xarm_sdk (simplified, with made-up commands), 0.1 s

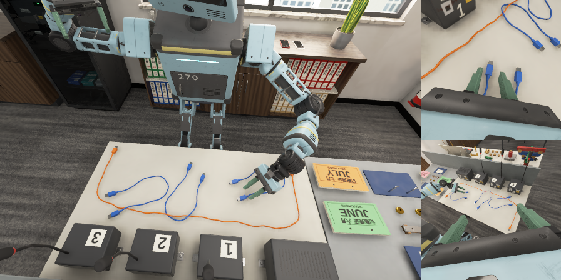R 283 -333 521, 64 44 -63, 58 -82 2, 110. L 548 255 41, 31 -64 -70, -90 -44 1, 36. Base. Camera 910 99 789, -64 -2 -77, -8 100 3
right.set_servo_cartesian([283.3, -333.1, 521.1, 178.4, -50.9, 36.6])
right.set_gripper_position(850)
left.set_servo_cartesian([547.8, 255.5, 40.9, 179.3, -45.4, -63.1])
left.set_gripper_position(278)
base.move(0.0, 0.0, 0.0)

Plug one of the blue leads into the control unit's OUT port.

right.set_servo_cartesian([283.2, -333.1, 521.2, 178.3, -50.9, 36.7])
left.set_servo_cartesian([553.8, 248.2, 24.8, 179.6, -45.5, -63.9])
base.move(-0.2, 0.1, 0.0)
